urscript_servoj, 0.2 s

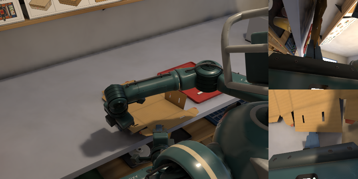R joints 91 -14 -99 58 74 -93 -21, 521 86 27, 30 -27 -92, -95 -10 -28, 0. L joints 51 40 -95 129 -40 -56 6, 419 -6 45, 81 -58 -7, 9 1 100, 1. Torso joints 257. Base. Camera -258 570 789, 69 -48 -55, -57 -82 0
servoj([1.5863, -0.2473, -1.7267, 1.0063, 1.2937, -1.6149, -0.3727]) # right
rq_move(255) # right
servoj([0.8970, 0.6977, -1.6660, 2.2452, -0.7005, -0.9797, 0.1012]) # left
rq_move(253) # left
set_torso([0.257])
set_base([0.000, 0.000, 0.0000])

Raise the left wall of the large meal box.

servoj([1.6116, -0.2117, -1.6918, 1.0321, 1.3189, -1.6406, -0.3859]) # right
servoj([0.8962, 0.6975, -1.6662, 2.2455, -0.7021, -0.9802, 0.1013]) # left
rq_move(254) # left
set_base([0.000, 0.000, 0.0001])
